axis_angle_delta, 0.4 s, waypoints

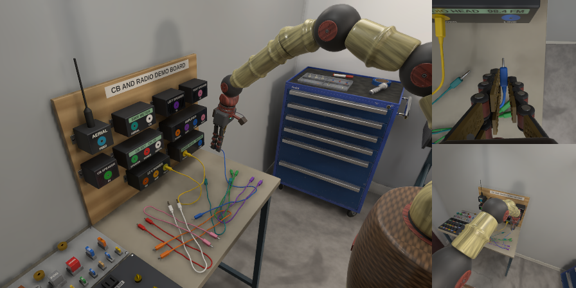R 803 -52 121, 20 4 -98, 16 -99 -1, 10. Camera 158 736 743, 55 -66 -52, -77 -64 1

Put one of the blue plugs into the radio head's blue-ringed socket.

position: 5.1 -0.4 -0.9; rotation: -0.17 -0.33 -0.93 2.7; gripper: 0.0
